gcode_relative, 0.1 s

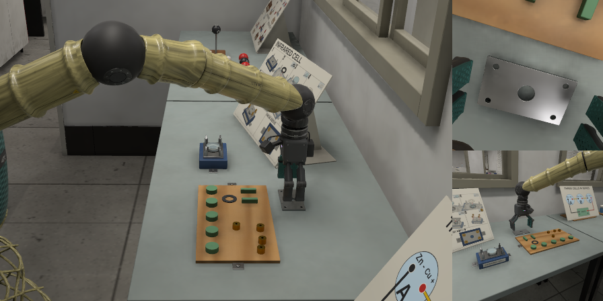R 921 -47 38, 1 0 -100, 2 100 0, 107. Camera 681 -1275 728, 5 90 -43, 100 -5 2

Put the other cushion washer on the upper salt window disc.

G91 G1 X-20.1 Y-0.8 Z8.2
